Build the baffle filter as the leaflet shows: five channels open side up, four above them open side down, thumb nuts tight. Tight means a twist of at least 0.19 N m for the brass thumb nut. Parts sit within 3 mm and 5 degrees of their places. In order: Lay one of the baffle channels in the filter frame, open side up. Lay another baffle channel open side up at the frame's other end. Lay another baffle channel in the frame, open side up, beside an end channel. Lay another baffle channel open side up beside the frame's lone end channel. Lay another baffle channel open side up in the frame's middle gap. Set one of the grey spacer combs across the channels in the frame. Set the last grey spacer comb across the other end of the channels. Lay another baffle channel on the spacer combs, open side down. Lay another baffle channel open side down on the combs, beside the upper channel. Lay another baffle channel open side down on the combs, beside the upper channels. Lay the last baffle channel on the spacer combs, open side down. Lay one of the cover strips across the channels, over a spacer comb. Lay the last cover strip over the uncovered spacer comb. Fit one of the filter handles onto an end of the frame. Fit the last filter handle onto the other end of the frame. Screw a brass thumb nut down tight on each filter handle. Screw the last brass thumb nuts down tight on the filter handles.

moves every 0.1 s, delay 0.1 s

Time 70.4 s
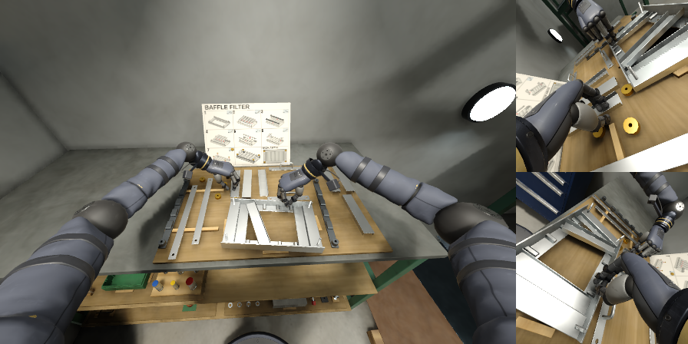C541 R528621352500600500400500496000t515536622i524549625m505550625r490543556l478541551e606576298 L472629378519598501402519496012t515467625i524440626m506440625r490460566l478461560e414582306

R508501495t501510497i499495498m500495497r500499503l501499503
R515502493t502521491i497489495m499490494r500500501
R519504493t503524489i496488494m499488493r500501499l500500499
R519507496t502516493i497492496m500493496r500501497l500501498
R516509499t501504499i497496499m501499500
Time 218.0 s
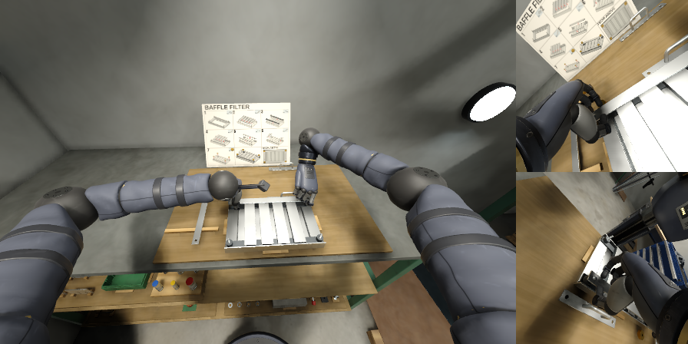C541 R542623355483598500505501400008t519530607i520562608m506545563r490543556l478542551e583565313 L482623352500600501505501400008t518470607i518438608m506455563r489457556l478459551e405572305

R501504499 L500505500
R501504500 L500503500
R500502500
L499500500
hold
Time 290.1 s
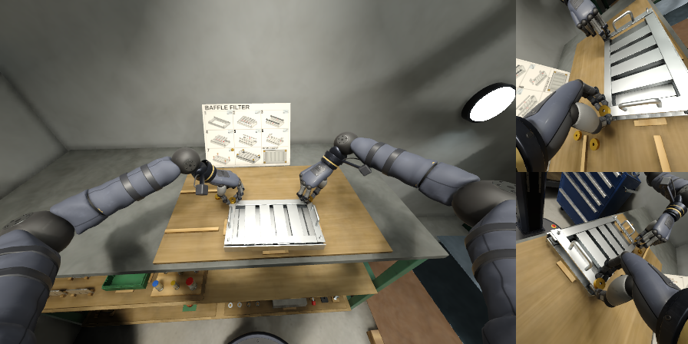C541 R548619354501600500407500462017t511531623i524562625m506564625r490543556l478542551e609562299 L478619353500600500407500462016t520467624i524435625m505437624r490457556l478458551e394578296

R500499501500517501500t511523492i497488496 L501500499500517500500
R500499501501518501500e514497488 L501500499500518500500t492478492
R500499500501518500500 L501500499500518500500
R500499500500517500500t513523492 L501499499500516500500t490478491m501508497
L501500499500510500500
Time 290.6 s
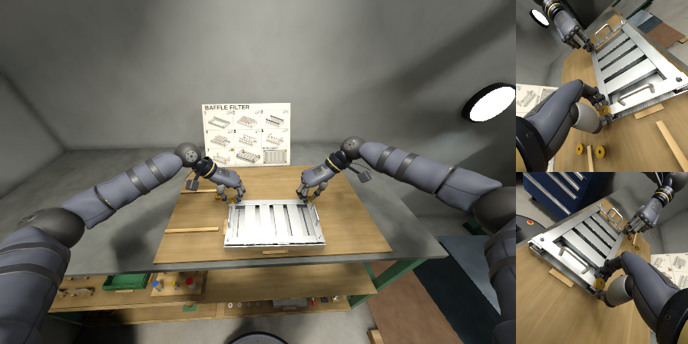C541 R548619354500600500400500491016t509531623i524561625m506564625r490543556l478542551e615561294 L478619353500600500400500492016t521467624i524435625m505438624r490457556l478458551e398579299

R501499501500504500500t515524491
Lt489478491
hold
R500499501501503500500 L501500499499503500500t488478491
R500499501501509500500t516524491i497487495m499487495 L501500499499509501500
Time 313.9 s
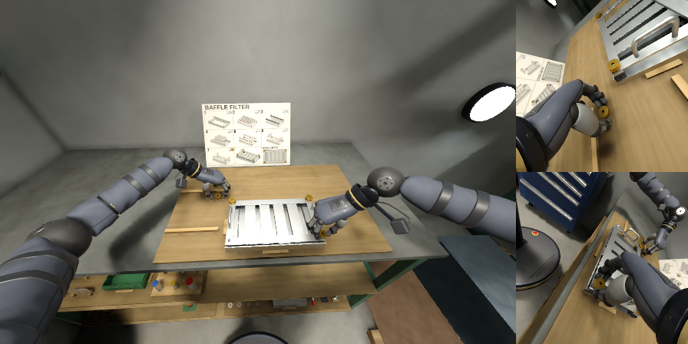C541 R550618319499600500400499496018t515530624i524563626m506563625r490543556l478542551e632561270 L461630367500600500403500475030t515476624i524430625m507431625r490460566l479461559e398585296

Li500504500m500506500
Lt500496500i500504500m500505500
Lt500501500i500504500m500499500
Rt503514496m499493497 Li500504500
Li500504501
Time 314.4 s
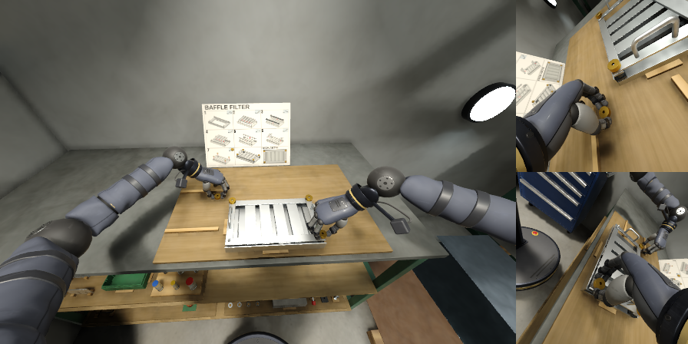C541 R550618319499600500400499496018t516530624i524563626m506563625r490543556l478542551e631561270 L461629367500600500403500475023t515473624i524436625m507435625r490460566l479461559e398585296

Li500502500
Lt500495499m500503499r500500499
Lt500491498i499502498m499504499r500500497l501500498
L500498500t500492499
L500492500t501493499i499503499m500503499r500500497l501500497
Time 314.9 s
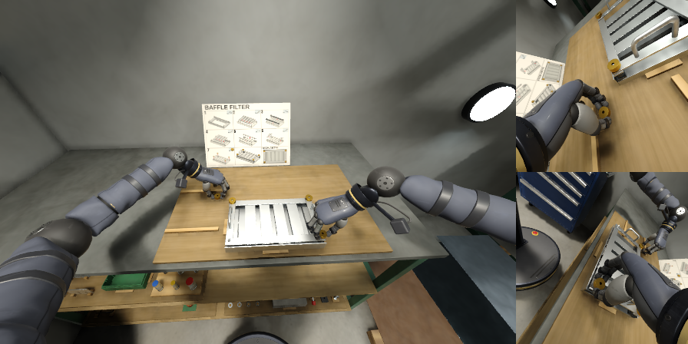C541 R550618319500600500400500496018t516530624i524563626m506563625r490543556l478542551e632561270 L461629367500600500403500475020t515471624i524437625m506436625r490460564l479461558e398585296

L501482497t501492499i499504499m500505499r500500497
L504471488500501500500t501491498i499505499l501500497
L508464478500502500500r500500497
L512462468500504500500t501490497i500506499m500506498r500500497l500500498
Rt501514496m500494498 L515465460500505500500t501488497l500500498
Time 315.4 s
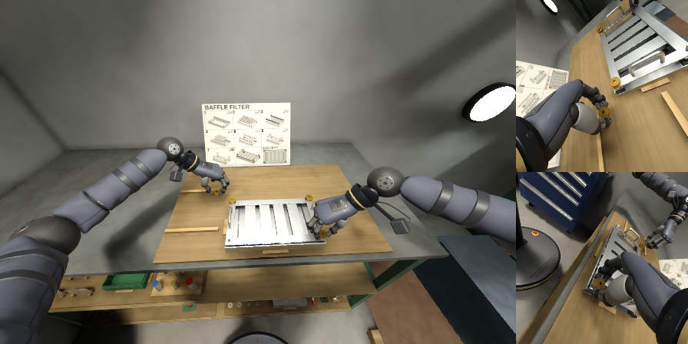C541 R550618319500600500400499496018t516530624i524563626m506563625r490543556l478542551e632561270 L464614358500600500402500478016t515469624i523439625m506437625r491460560l479461554e393581294

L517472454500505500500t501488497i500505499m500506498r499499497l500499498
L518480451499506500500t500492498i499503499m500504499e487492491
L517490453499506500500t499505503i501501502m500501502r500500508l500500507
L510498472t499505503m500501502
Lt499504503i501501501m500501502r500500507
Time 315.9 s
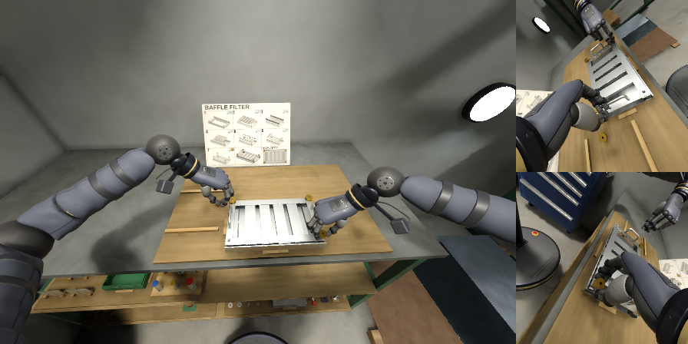C541 R550618319499600500400499496018t516530624i524563626m506563625r490543556l478542551e631561271 L472605336499600501401500487004t515462624i524444626m506443625r491460564l479461558e387578290

Lt500498501i500506500m500504501
L500500501500500500500t500503500i500499500m500496500
L499500502500497500500t500512500i500484501m500487500
R500500500 L497500507500493500500t500515500i500483500m500485500
L494501515500486500500m500489500
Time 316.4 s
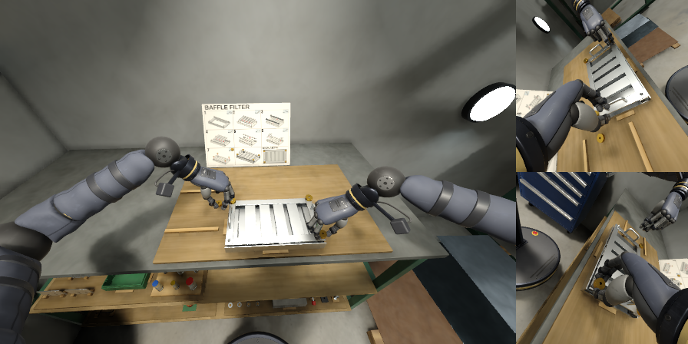C541 R550618319499600500400499496018t516530624i524563626m506563625r490543556l478542551e631561270 L471605337500600500402500482022t515471625i524434627m506434625r490460566l479461560e387578289

L491502521500479500500i500495499
L490507525500475500500
L489513528500473500500
L489521527500474500500
L490529525500476500500
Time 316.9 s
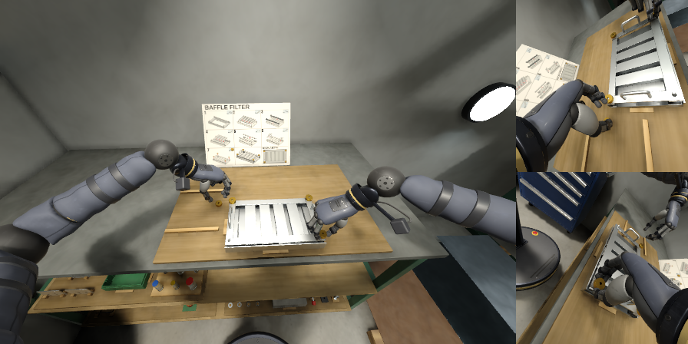C541 R550618319499600500400499496018t516530624i524563626m506563625r490543556l478542551e631561270 L466611351500600499419499441032t515477625i524429626m506430625r490460566l479461560e386579288

L492531519501481500500
L494528514501486500500
Rt500514496 L497520509501491500500
L498513505501495500500
L499507502500497500500
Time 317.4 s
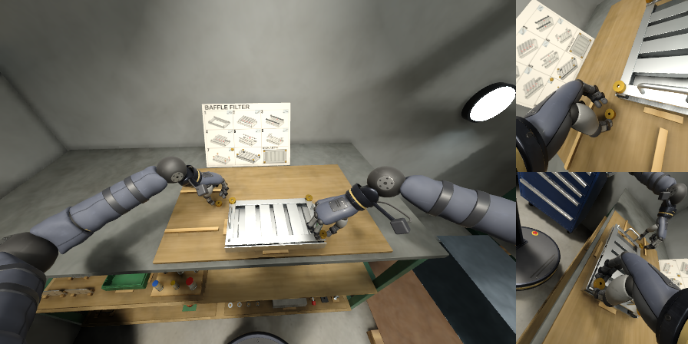C541 R550618319499600500400499496018t516530624i524563626m506563625r490543556l478542551e631561270 L463623358500600500436500423032t515477625i524429626m506430625r490460566l479461560e388584287

L500502500500499500500
hold
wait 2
L499501500
L499503500
L500505500
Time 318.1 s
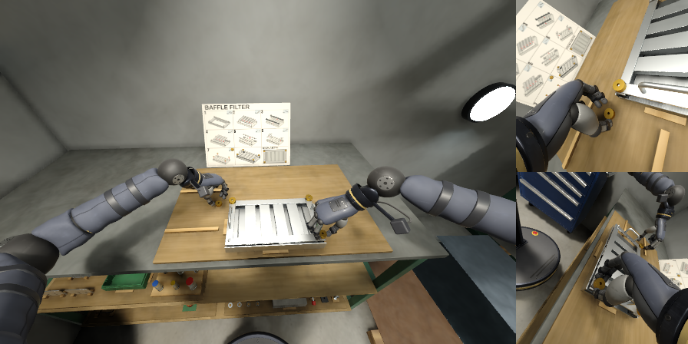C541 R550618319499600500400499496018t516530624i524563626m506563625r490543556l478542551e631561270 L463624358500600500436500423032t515477625i524429626m506430625r490460566l479461560e388585287

L500505500
L500505500
L500506500
L500506500
L500505500
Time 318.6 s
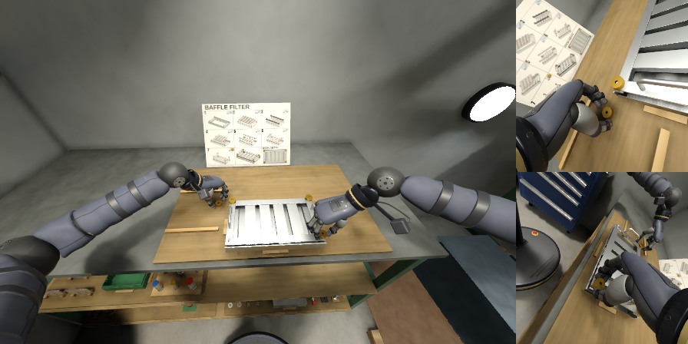C541 R550618319499600500400499496018t516530624i524563626m506563625r490543556l478542551e632561270 L463627358500600500436500423032t515477625i524429626m506430625r490460566l479461560e388586286

L500505500
L500505500
L500504500
hold
hold
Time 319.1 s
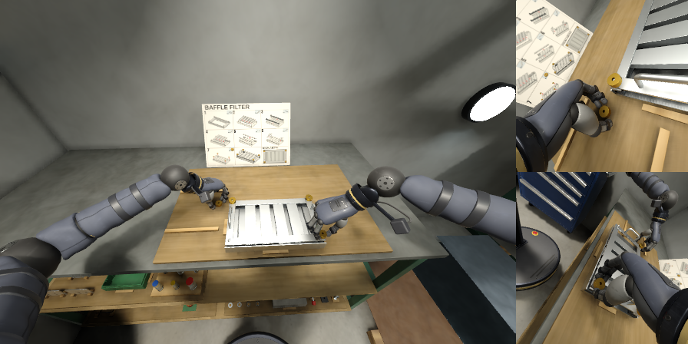C541 R550618319499600500400499496018t516530624i524563626m506563625r490543556l478542551e632561270 L463629358500600500436500423032t515477625i524429626m506430625r490460566l479461560e388587286

hold
Lt500494500i500506500m500505500
hold
Lt500494500i500506500m500505500
Lt500495500i499506500m500505500
Lt500498500i499506500m500505500
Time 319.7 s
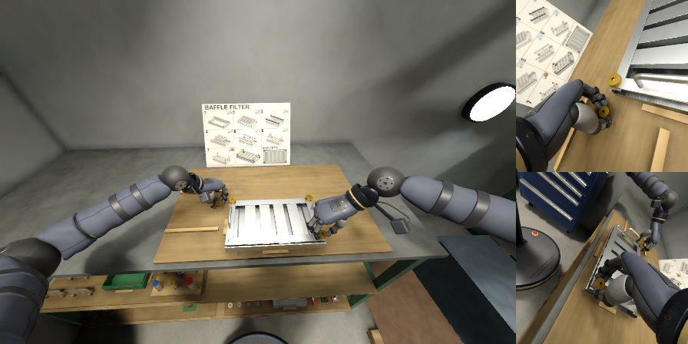C541 R550618319499600500400499496018t516530624i524563626m506563625r490543556l478542551e631561270 L463629358500600500436500423021t515471625i524435626m506435626r490460566l479461560e388587286

Lt500498499i499502499m500501499
Lt500492497i499503498m500502498r500500499l500500499
L500500500t501485496i499505498m500504498r500500497l500500497
L500497500t501484496i499507498m500506498l501500497
L500491500t501486496r500500497
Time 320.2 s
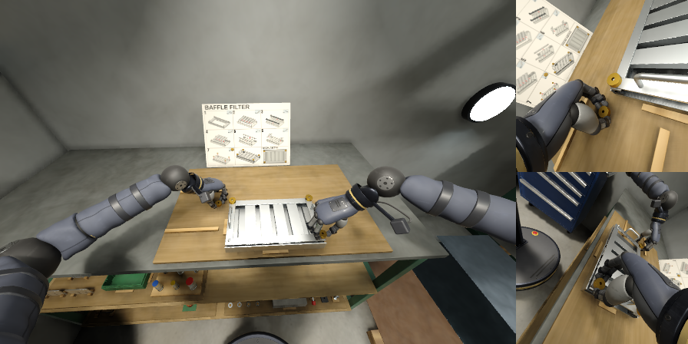C541 R550618319499600500400499496018t516530624i524563626m506563625r490543556l478542551e632561270 L463629358500600500436500423019t515469624i524436626m506435625r490460564l479461558e388587286

L501481498500501501500i499508497m500508497r500500497l501499498
L503469493500504501500l500500498e496486504
L506461485500509500500i499508498r500500497l500500498e493482503
L509460476500514500500m499507497r500500497l500500498e493482502
L513465468500518500500
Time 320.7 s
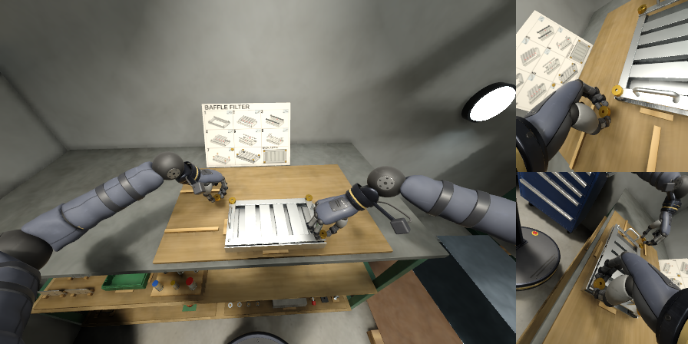C541 R550617319499600500400499496018t516530624i524563626m506563625r490543556l478542551e632560270 L465612352499600501427500431018t515470624i524437625m506436625r490460560l479460555e386579287

L515473461499522500500t502486496r500499497l500499498
L517483456499526500500
L519493453499527500500
L519500454499527500500i499505498r499499499l500499498
L518505456499526500500
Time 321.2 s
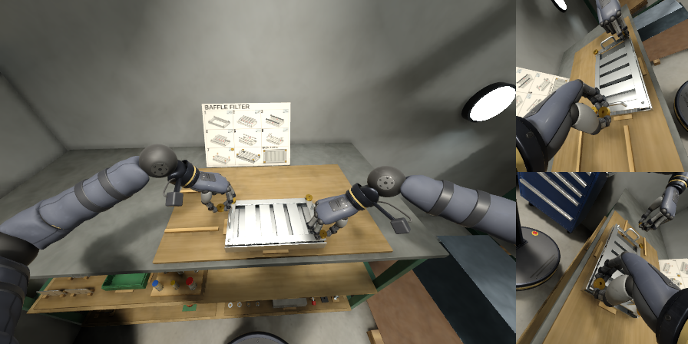C541 R550617319499600500400499496018t516530624i524563626m506563625r490543556l478542551e632560270 L474604328499600501404499471018t516470624i524438625m506436625r490459557l478459552e384577287

L514511463499521500500
L509518475499514499500t500487496r500498499
L506520486499508499500
L503516493499504500500
L502509497500502500500
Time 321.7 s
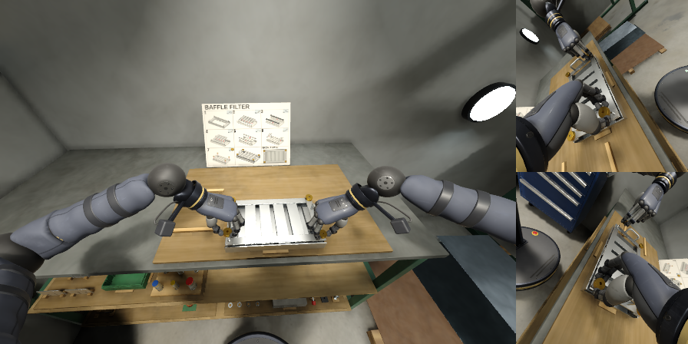C541 R550617319500600500400500496018t516530624i524563626m506563625r490543556l478542551e632560270 L479613316500600500400500495018t516470624i524438625m506436625r490457556l478458551e385582285

hold
L500501500
hold
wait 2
L500500498499500500500
L500501498
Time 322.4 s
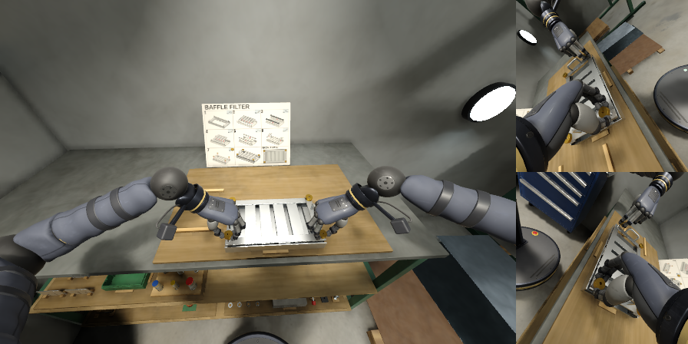C541 R550617319499600500400499496018t516530624i524563626m506563625r490543556l478542551e632560270 L479614316500600500400500496018t516470624i524438625m506436625r490457556l478458551e385583285

L500502499
L500503500
L500503500
Rt499514495m501495498 L500504500
L499504500
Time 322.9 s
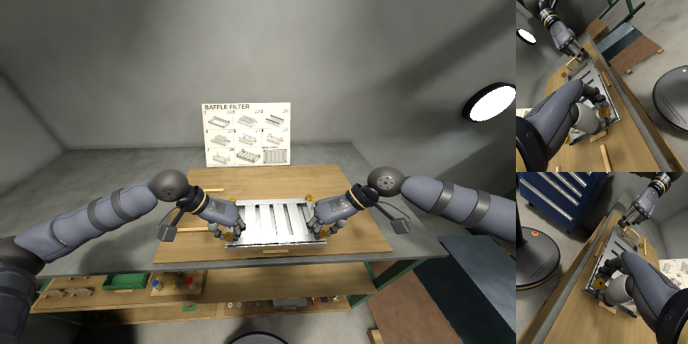C541 R550617319499600500400499496018t515530624i524563626m506563625r490543556l478542551e632560270 L479615315500600499400500496018t516470624i524438625m506436625r490457556l478458551e385583285

L499504500
L500504500
L500504500
hold
hold
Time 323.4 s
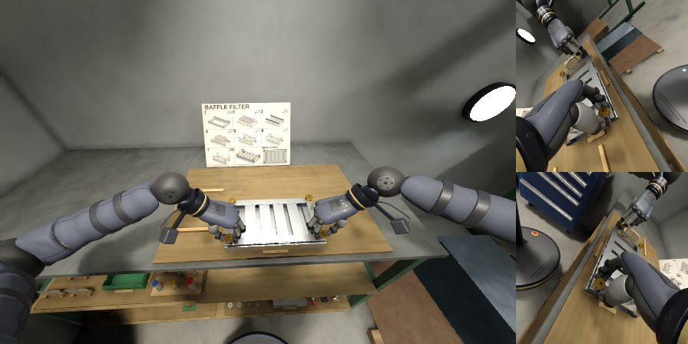C541 R550617319499600500400499496018t514530624i524563626m507564625r490543556l478542551e631561270 L479617315500600500400500496018t515469624i524438625m506435625r490457556l478458551e385584284

R500499501t501508498i499495499m500497499 L500500501t499493498i499503499m500504498
R500498501500500499500t500501500i500499500m500499500 L500499502t500499500i500501500m500501500
Rt500499500i500501500m500501500 L500500502501500500500t500501500i500499500m500499500
Rt500497500i500502500m500502500 Lt500503500i500497500m500497500
R502500500t500497500i500503500m500503500 L498501501i500497500m500497500
R503500500 L497501501
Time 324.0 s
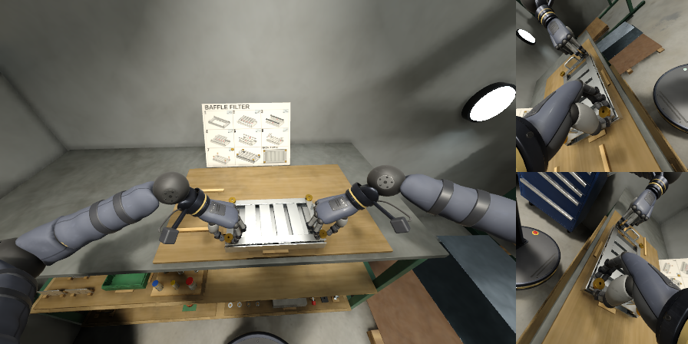C541 R550617319500600500400500496024t515527624i525566626m507566625r490543556l478542551e631560270 L479617316500600500400500496024t516472624i524435625m506433625r490457556l478458551e385584284

R504501500t500499500 L496500500m499500500
R505501502i499500499 L495500499m500501500
R504500509t500501500m500500499 L496500492
R501501515m500498499 L499501486i499503499
R490501511i498494499 L510501489i499503499m501505499
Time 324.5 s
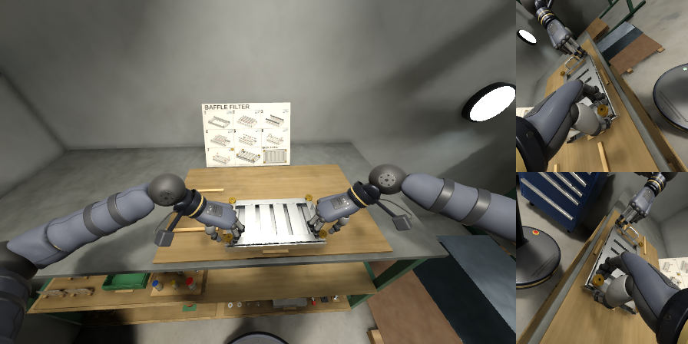C541 R551617322500600500400500495029t515526624i525573626m507569625r490543556l478542551e631561272 L478617313500600501400500495027t516473624i524434625m505428626r490457556l478458551e383584282

R481500501 L518501498i500501500m501507498
R487500492i500499499r500499501l500499501 L513500508i500499500r500501501l500501501
R499500486t500499500i500502500r500499502 L502500514t500501500i500498500m500499500r500501502
R500500481t502502499 L500499518i500498500e504496506
R498500480t506503500r500499502l500500502 L501500519t493497499r500501502l500500502
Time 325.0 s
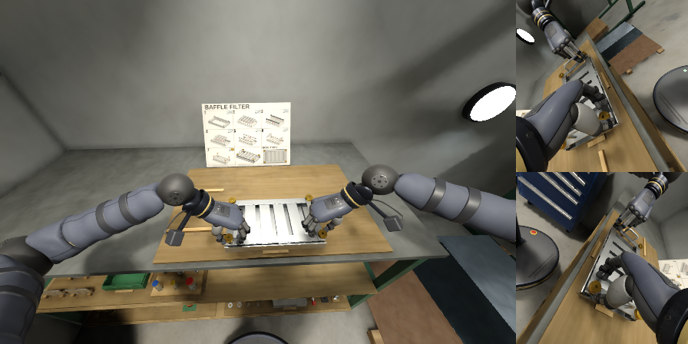C541 R547618317501600500400501496035t510518624i524568625m507568625r490542557l478541552e631561272 L482617318499600500400499495033t520481625i524433625m506433625r490458558l478459552e388585287

R507501488t508508499 L492500513t491493499
R519500498t506511499r500500502 L482500503t494491498r500500502
R515499507t502504499r500500502l501500502 L485499492t499496499r500500502l501500502
R504500514t499500500m499499500 L495499484t502500500
R501501520t498498501r500500502 L499501480r500500502
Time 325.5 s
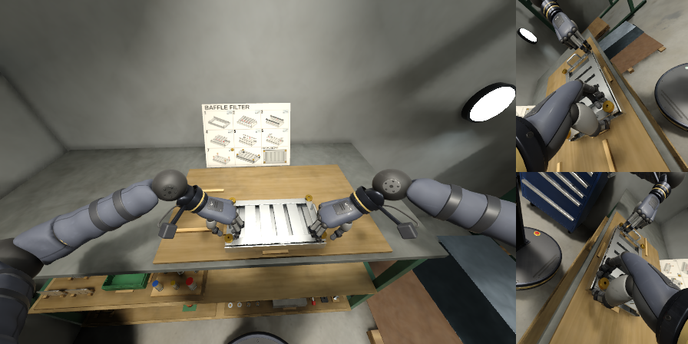C541 R551618318500600500400500495028t517528623i524569625m508573626r490541560l478541555e632561269 L477617317500600501400500495028t513472623i524427626m506432625r490459560l478459554e384583283

R500501520m498494499r500500502l500500502 L501501481i499506499r500500502l500500502
R490500511m499496499e493499514 L510501488
R481500501i499494499m500499500r500500502l500499501e494497513 L519501498i500501500m501506499r500500502
R487500492m501501500l500499501 L513500508i500499500
R499500486i500499500r500500502 L501500515t500501500m500501500r500500502l500500501
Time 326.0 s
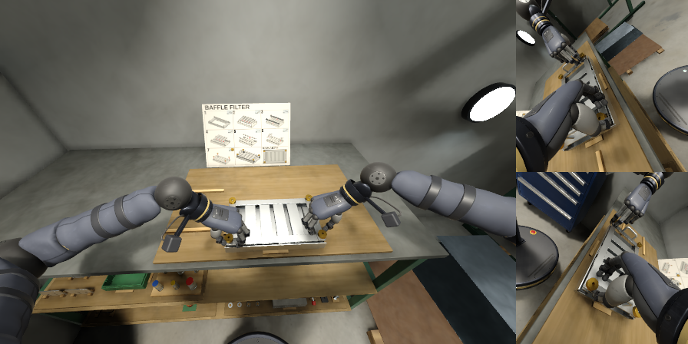C541 R547618322500600500400500496029t513524625i524568625m506567625r490541563l478540557e630561274 L482617313500600500400500496028t518476624i524433625m506433625r490459563l478459556e387585285

R500500481m500501500l500500501 L500500518t497498500m500499500
R498501480t506503499r500499501l501500501 L502500518r500501501
R507501488t507507499r500499501 L493500512t493493499r500501501l501501501
R518500498t506509499 L481500503t496491499
R514499507t501503500l500499501 L484500492t499496499
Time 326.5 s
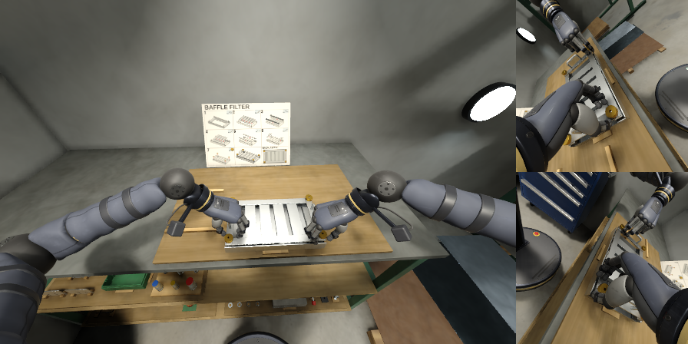C541 R550618315500600500400500496028t516526624i524568625m506569625r490540565l479540558e633560267 L478618319500600500400500496027t513474624i524432625m506432625r490460565l479460558e386584285

R504500514t499500500r500500501 L495499484t501500500r500500501l500501501
R501501520m500495499 L500501480t502502500
R500501520 L501501481i500507500
R490500512m500496499 L510501488i500504500
R481500501i498494499m500499500 L519501498i500501500m500506499
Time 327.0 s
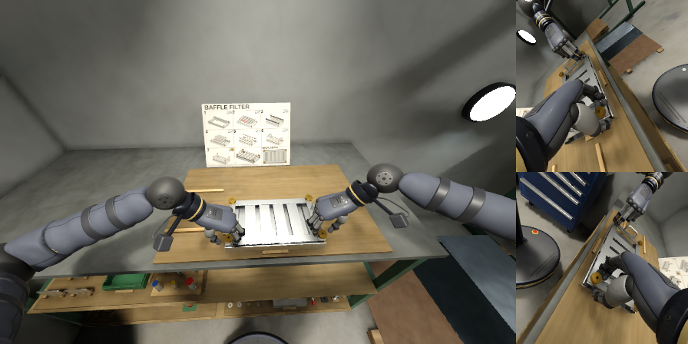C541 R550618323500600500400500496028t515526624i524570626m506568625r490540565l478539559e630561273 L479618312500600501400500495028t515475624i524433626m506430626r490460566l478461559e384584282

R487500492m500501500 L513500508i500499500
R499500486i500499500 L502500515m500501500
R500500481i500501500 L500499518m500499500
R498500481t505504500 L501500519t494496500
R507501488t506508500i500501500 L492500512t493492499
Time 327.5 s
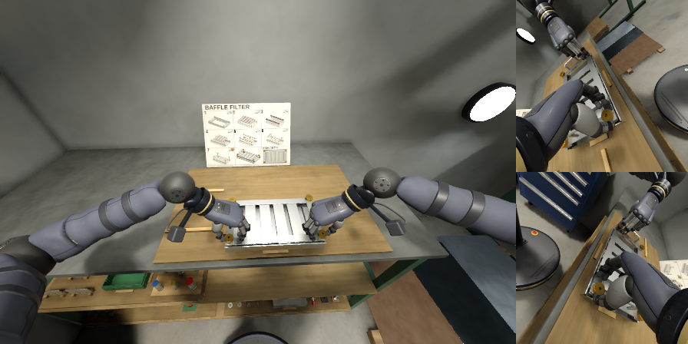C541 R547618315500600500400500495032t514521625i523568625m506568625r490540565l478539559e631561271 L482618320500600500400500496031t515478625i524432625m506432625r490460566l478461559e388585287

R518500498t505509499 L482500503t496491499
R514500507t501503500l500500501e503496495 L485499492t499497500e486493488
R504500514t499500500 L495500484t501500500l501500501e491495492
R501500520t498498500m499495499 L499501480t502502500
R500500520 L501501482i499506499
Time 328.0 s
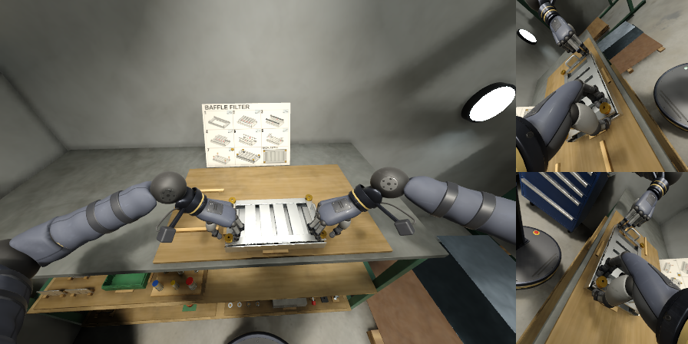C541 R551618320500600500400500495030t515526624i524572626m506571626r490540566l478539560e632560270 L477617315500600501400500495030t514474624i524429626m506428626r490460566l479461559e383583282

R490500512i499496499m500496499 L511501488m501504499
R481501501i499494499m500499500 L519501498i500501500m501506499
R487501491m500501500 L513500508i500499500
R499500486 L501500514m500501500
R500500481t502502500i500501500 L500500518i500499500m500499500
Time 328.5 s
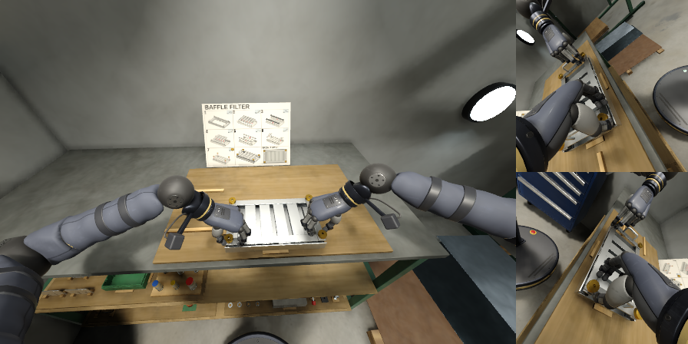C541 R547618320500600500400500496030t510522624i523567625m506568625r490540566l478539560e630561273 L482618315499600500400499496030t520478625i523432625m507433625r490460566l479461560e387585286

R498500480t506504500 L502500519t494496500
R507501488t507508500 L492500512t493492499
R519501498t506510499 L481499503t496491499
R515500507t501503500 L485500492t499497499
R504499514t499500500 L496500484t502500500
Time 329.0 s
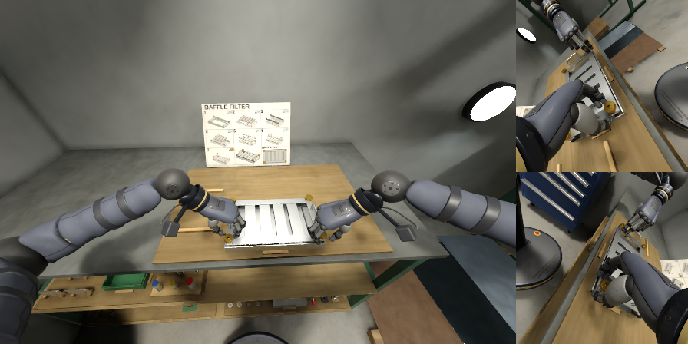C541 R552618316500600500400500496028t517527624i523569625m506573626r490540566l478539560e633561267 L477617319500600501400500495028t513473624i523427626m507432625r490460566l479461560e385584284

R501500520t498498500m500495499e494499513 L499501480t502502500i500505499
R499500520m500493498e494499513 L500501482i500506499
R490500512i499496500e494500513 L510501488i500504499m500504499
R481500501i499493500m500499500e493502513 L519501498i500501500m500506499
R487500492i500497500m500501501e498499504 L514500508i500499500
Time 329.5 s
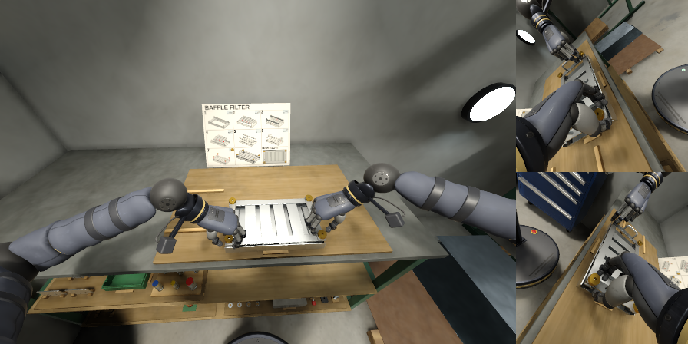C541 R547618322500600500400500496027t515525624i523569626m506567625r490540566l478539560e630561275 L482618312500600500400500496027t515475624i524433625m507431625r490460566l479461560e386585284

R499501486i500499500 L502500515m500501500
R500500481i500501500m500501500 L500500518
R498500481t505504500 L501500518t494496500m500499500
R507501489t506508500 L492500512t493492499
R518501498t504509499 L482499503t496491499
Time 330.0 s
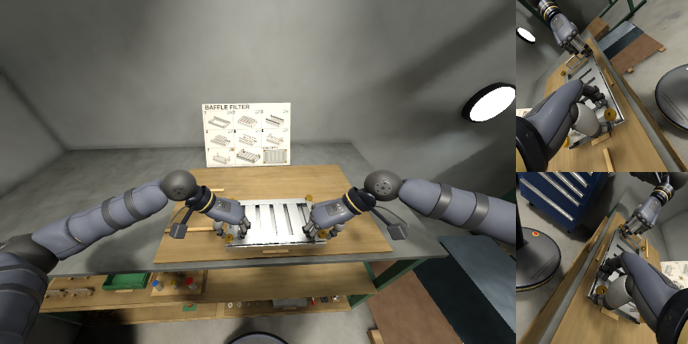C541 R548618315500600500400500496029t515524625i524568626m506568625r490540566l478539560e632560269 L481618319500600500400500496030t514476625i524432625m507432625r490460566l479461560e388585286

R514500507t501503500 L485500492t499497499
R504499514t499500500 L495500484t501500500
R501500520t499498500 L499501480t502502500
R500500520m499494499 L501501482i500506500
R490500512i499496499 L510501489i500504500m500505499
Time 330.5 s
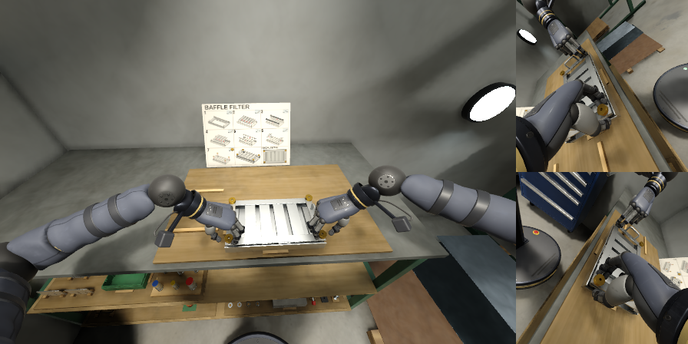C541 R551618322500600499400500495030t515526624i525573626m506569625r490540566l478539560e631561271 L478618313500600501400500495030t515474624i524431625m506427626r490460566l479461560e383584281

R481500501i499494499m500499500 L519501498i500501500
R487500492m500501500 L513500508
R499500486 L502500514i500499500
R500500481i500501500 L500500518t497498500i500499500m500499500
R498501481t505504500i500501500 L502500519t494496500
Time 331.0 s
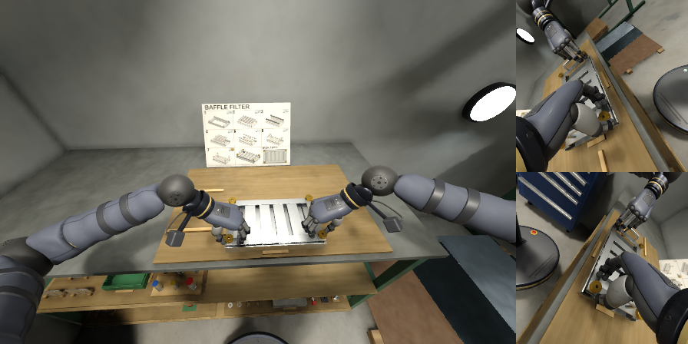C541 R547618318501600500400501496034t511519625i524568625m506568625r490540566l478539560e631561272 L482618317499600500400499495033t520481625i524432625m506432625r490460566l479461560e388585286

R507501488t506508500 L492500512t493492499
R519500497t504509499e508494484 L481499504t496491499e486492489
R516499499t501503500 L484499499t500497499
Rt499500500 L494500499t502500500
Rt499498500m500495499 Lt502502500i500504499
